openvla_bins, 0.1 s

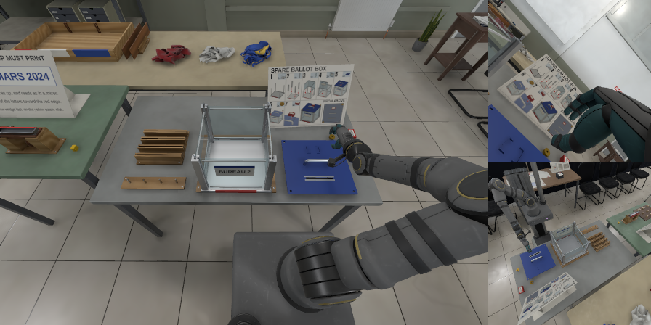R 334 -88 768, -1 6 100, -1 -100 6, 36, tips 12 15 104, 18 64 106, 3 63 105. Base. Head 0 56. Camera 819, 0 -56 -83

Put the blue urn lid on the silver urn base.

128 137 142 127 128 129 114 128 128 128 128 128 128 128 128 128 128 128 128 128 128
